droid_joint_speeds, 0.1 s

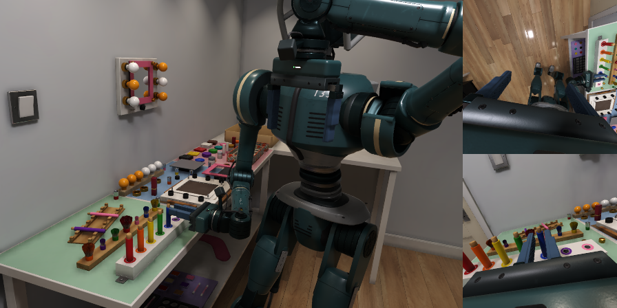R joints -7 13 -43 102 -86 -109 92, 331 -268 99, 43 -90 3, -90 -43 0, 20. L joints 133 43 -102 106 -55 98 -117, 379 173 438, 0 0 -100, 0 -100 0, 110. Torso joints 456. Base. Camera 894 518 556, -68 -68 -27, -71 70 5

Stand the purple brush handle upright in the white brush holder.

[0.02, -0.05, 0.15, 0.91, 0.35, -0.03, -0.79, 0.81, 0.00, 0.00, 0.00, 0.00, 0.00, 0.00, 0.00, 0.00, -0.001, 0.000, 0.000, 0.00]
